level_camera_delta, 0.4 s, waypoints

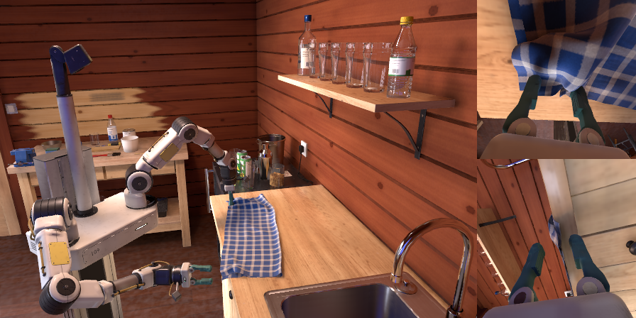R -128 769 1025, 100 0 -4, 0 100 0, 36. L -56 738 1561, 6 100 -1, 0 -1 -100, 42. Camera 1678, -1 32 95, 100 3 0

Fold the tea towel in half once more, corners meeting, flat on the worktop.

R500399500500500500500 L501381504500500500500
